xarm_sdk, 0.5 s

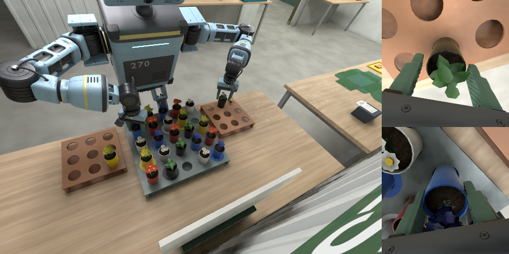R 378 -164 62, 0 1 -100, -56 -83 0, 50. L 326 366 64, -1 0 -100, -56 -83 1, 59. Base. Camera 923 -218 708, -55 35 -76, 44 89 10
right.set_servo_cartesian([378.0, -164.2, 62.5, -179.7, 0.3, -34.4])
right.set_gripper_position(384)
left.set_servo_cartesian([325.9, 366.1, 64.2, 179.6, 0.6, -34.3])
left.set_gripper_position(454)
base.move(0.0, 0.0, 0.0)

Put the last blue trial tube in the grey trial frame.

right.set_servo_cartesian([377.3, -164.2, 42.9, -179.8, 0.2, -34.3])
right.set_gripper_position(354)
left.set_servo_cartesian([326.3, 366.1, 43.5, 179.6, 0.5, -34.3])
